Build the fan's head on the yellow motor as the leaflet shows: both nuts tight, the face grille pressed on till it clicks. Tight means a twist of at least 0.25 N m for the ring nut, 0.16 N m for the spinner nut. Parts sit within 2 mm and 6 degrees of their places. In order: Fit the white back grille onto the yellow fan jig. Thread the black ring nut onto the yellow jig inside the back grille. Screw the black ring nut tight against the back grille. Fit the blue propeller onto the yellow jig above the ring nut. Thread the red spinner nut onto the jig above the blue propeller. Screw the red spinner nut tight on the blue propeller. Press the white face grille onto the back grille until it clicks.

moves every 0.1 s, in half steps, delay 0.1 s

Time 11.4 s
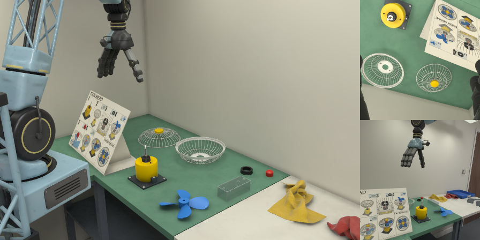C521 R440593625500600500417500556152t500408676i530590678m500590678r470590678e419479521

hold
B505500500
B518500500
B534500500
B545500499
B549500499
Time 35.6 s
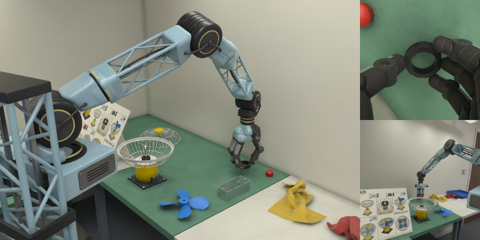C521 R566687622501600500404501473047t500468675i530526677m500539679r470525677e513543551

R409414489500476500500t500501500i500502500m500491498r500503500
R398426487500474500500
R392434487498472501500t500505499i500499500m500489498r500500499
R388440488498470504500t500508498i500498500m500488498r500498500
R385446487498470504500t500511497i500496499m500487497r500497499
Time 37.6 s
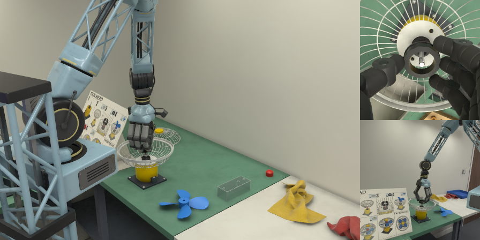C521 R462664608501600500464500407047t500467676i530526677m500537679r470526677e469495550

Rt500502499i500503500r500503500e501504507
Rm500492499
R500498500t500505499i500501500m500490498r500500501
Rt500510498i500498500m500489498r500498500
R500504500t500515496i500494499m500486497r500494499
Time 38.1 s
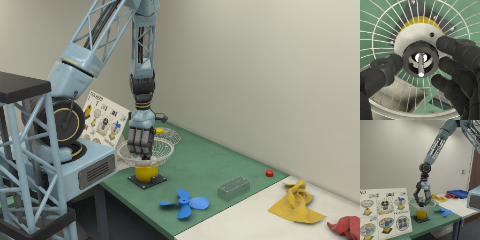C521 R462668608501600500464500407048t500464676i530529677m500536679r470529678e470497553

R502508499t500516496
R502510499t500512497i500497499m500487497r500497499
R500508500t500507498i500501500m500488497r500501500
R500510500t500504500i500503501m500489498r500503501
R500510500t500503500i500504501m500490498r500504501
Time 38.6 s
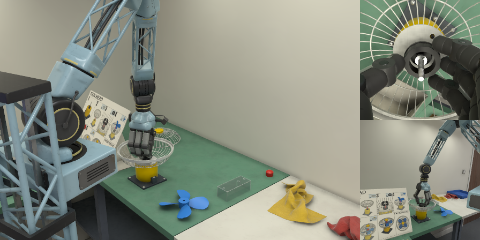C521 R462670608501600500464500407047t500467676i530525676m500538679r470524677e470498554

R500510500t500502500i500504501
R500510500m500492498r500503500
R500510500t500502499
R500508500i500502500m500493499
Rt500504499i500501500m500491499
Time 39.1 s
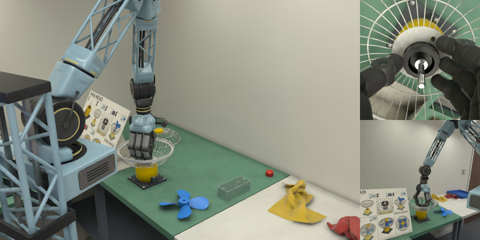C521 R462672608501600500464500407048t500465676i530529678m500536678r470529677e470500556

R500500500t500508499i500498500m500490499r500498500
Rt500512497i500495499m500488498r500496499
Rt500513497m500487498r500495499
R500500500m500487497
hold
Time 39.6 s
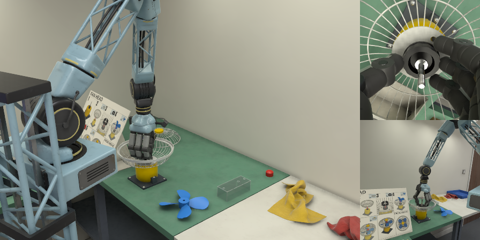C521 R462672608501600500464500407047t500466676i530525677m500536679r470525677e470500557

hold
R500500500501514502500t500508498i500501500m500489498r500502500
R500500500501532502500t500506499i500502501m500491499r500503501
R500500500500546500500t500504499i500503501r500504501
R500500500500558500500i500503501m500492499
R500500500500578500500t500503499i500503500
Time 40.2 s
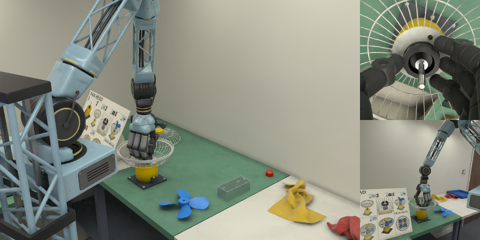C521 R462672608500600500445500416048t500466676i530527677m500536679r470527677e468499557

R502500499500598500500r500502500
R500500500500606500500r500501500
R502500499500608500500t500506499i500499500m500490498r500499500
R502500499500608500500t500510498i500497500m500489498r500497500
R499500498500608500500t500513497i500495499m500487497r500496499
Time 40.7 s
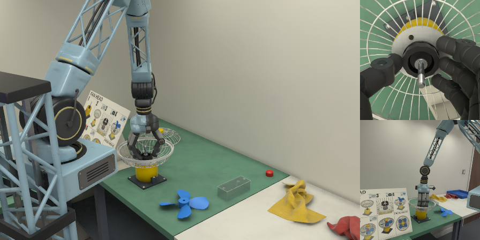C521 R462672608500600500400500490048t500465676i530529678m500536679r470529677e458497562

R499500498500608500500t500511497i500497499m500488497
R499500498500608500500t500508498i500500499m500490498r500499500
R497500500499608498500t500506499i500502501m500491498r500502501e448498524
R497500500499608498500t500504499i500503501m500492498r500503501
R498498501500608500500t500503500i500503501
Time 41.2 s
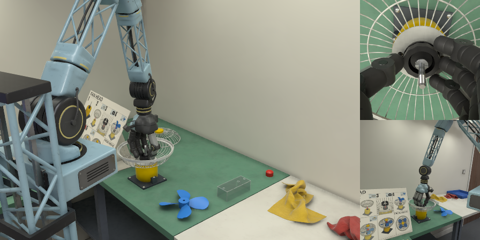C521 R462673607500600500440500580047t500466676i530526677m500536679r470526677e446496568

R500498500500608500500m500493499r500502500e455502521
R498500501500608500500t500505499i500501500m500492498
R496500501500608500500t500506499
R498500501500608500500
R498500501502608499500t500508498i500499500m500491499r500499500
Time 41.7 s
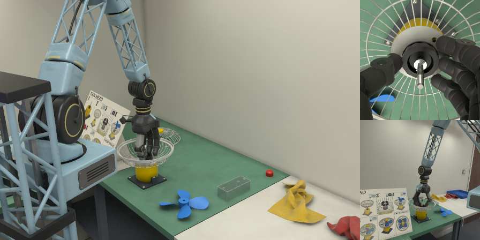C521 R462672608500600500538500593048t500464677i530529678m500535678r470529678e435496573

R498500501502608499500e446508523
R498500501500608500500
R500500503500608500500m500492498
R500500503500608500500t500506499
R500500503500606500500t500505499i500501500m500493498
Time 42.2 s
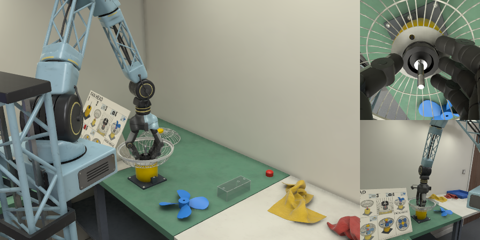C521 R461673608500600500599500515047t500465676i530528678m500535679r470528678e421499579

R501500504502602499500t500504499r500501500
R501500502502600499500
R502502499500600500500t500504499e445526524
R501502502500598500500t500506499i500499500m500490498r500499500
R500500500500594500500t500507498
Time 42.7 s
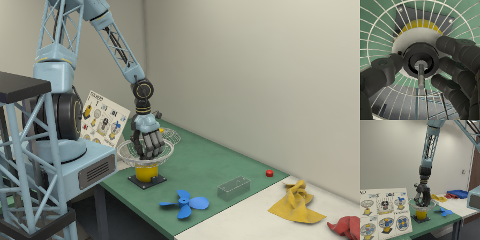C521 R462673608500600501568500427048t500465676i530529678m500536679r470529678e407504585

R502500499500592500500t500508499i500498500m500489498r500498500
R502502499500592500500t500506499i500499500m500490498r500499500
R500500500500590500500t500505499m500491498e452530520
R502500499500582500500t500503499i500501500m500491498r500501500
R500500500500572500500t500502499i500502500m500492498r500502500
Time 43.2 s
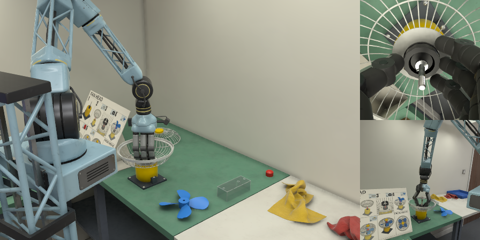C521 R462673608500600500487500401047t500466676i530527678m500537679r470527678e395511590

R500500500500544500500
Rm500493499
Rt500504499i500499500m500490498r500499500
Rt500508499i500498500m500488498r500498500
Rt500507498m500490498
Rt500502500i500500499m500497500r500500499
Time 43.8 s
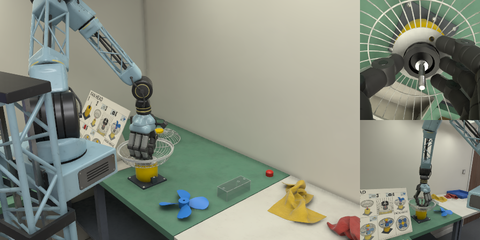C521 R462673608500600500454500411047t500466676i530528678m500537679r470527678e391514592

R498500501500494500500t500499500i500502500m500501500r500502500
R498500501500474500500t500498500i500503500r500503500
R500500500498450501500t500498500
R500500500497428500500t500498500i500503501m500501500r500503501e525484490
R500498500497412500500t500496500i500504501m500503500r500504501
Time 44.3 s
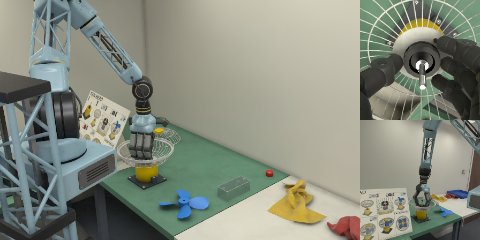C521 R462673608500600500478500402051t500464676i530530677m500539679r470530677e393512591

R499498498500406500500t500495500i500507500m500505499r500508500e536476484
R499498498500406500500i500507500m500503499r500507500
R499500498497404500500m500500499
R497498500497402500500m500497500
R500498500499402498500m500496500
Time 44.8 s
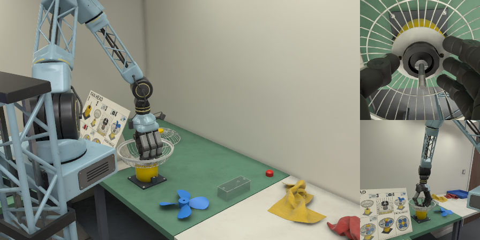C521 R461673608501600499563498422059t500460676i530538678m500542678r470538678e402506587

R500498497500400500500r500501500
R499500498500396500500
R499500498499396498500
R500498497499398498500
R500498497500398500500
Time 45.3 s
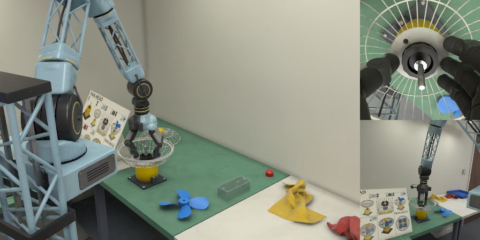C521 R461672608503600500600497507056t500459676i530538678m500539678r470538678e417500580

R500498497500396500500
R502498499500396500500
R502498499500398500500
R502500499500398500500
R502500499500398500500
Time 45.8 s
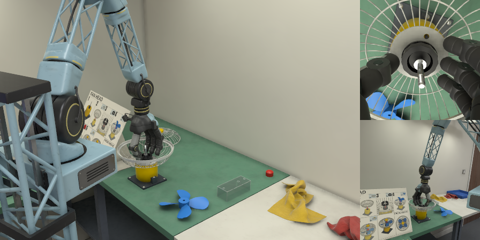C521 R461672608502600503550496587056t500459676i530538678m500539678r470538678e432496573

R502500499501398502500
R503500500501396502500e552500476
R503500500500396500500
R500500500500398500500
R500500500498398501500
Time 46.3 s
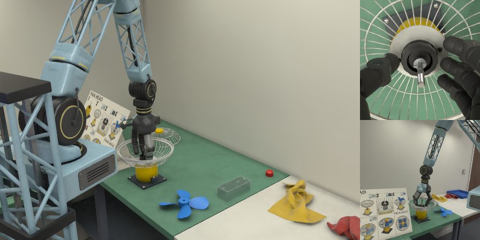C521 R462672608499600504455496589056t500459676i530538678m500539678r470538678e446495567

R503500500498398501500
R501500502500398500500
R500500500500396500500
R503500500500396500500
R501500502500398500500
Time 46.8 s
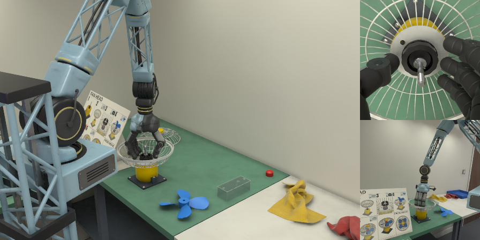C521 R462672608497600500401497512056t500459676i530538678m500539678r470538678e459497561

R498500501500398500500
R498500501500398500500
R500500500500398500500e542514485
R500500500498404501500
R498500501500416500500
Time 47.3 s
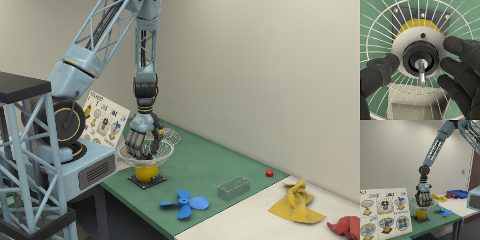C521 R462672608498600497434496425056t500459676i530538678m500539678r470538678e471500557

R498500501500440500500
R497500500500472500500
R500500500
hold
hold
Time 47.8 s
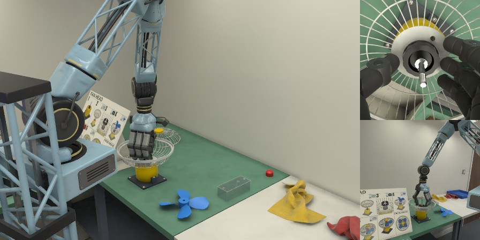C521 R462672608499600496465496406056t500459676i530538678m500539678r470538678e476502555

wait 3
R499502498
hold
R500500500
hold
Rt500502500i500498500m500498500r500498500
Rt500505500i500495500m500495500r500495500
